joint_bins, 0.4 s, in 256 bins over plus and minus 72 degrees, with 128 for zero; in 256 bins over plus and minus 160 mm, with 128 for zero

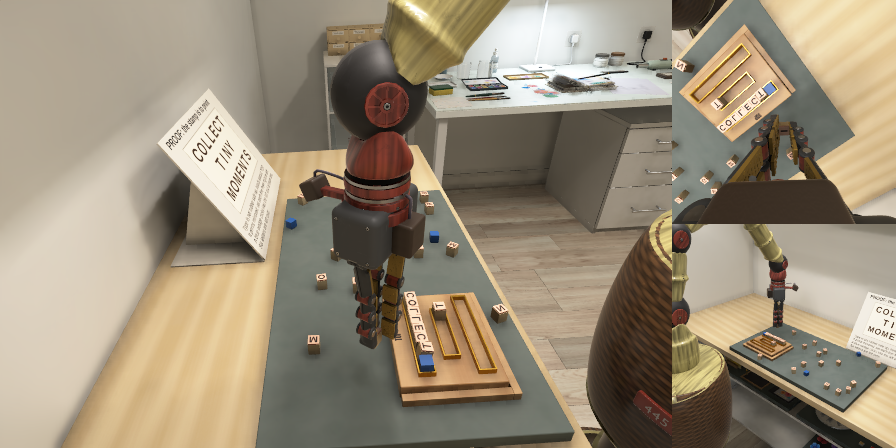R joints 18 11 34 95 0 40 -141, 540 -165 103, 1 -1 -100, 84 55 0, 15. Torso joints 172. Camera 703 157 472, -30 -80 -53, -93 38 -5

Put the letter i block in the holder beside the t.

133 112 134 146 133 114 169 0 128
